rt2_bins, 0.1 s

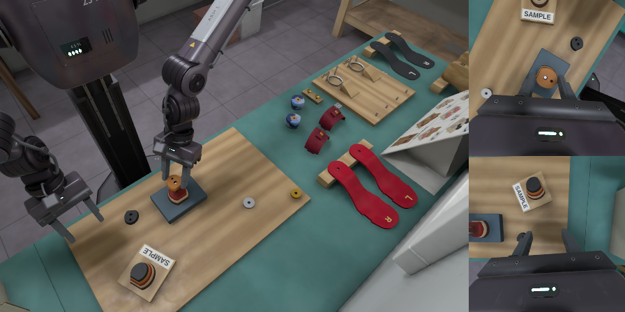R 435 -232 144, 36 3 -93, 9 -100 0, 60. L 441 0 115, 15 -34 -93, -91 -42 0, 46. Base. Camera 852 -157 796, -44 39 -81, 64 77 2

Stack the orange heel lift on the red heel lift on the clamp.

0 128 128 128 128 128 128 116 128 128 126 128 128 128 172 128 128 128
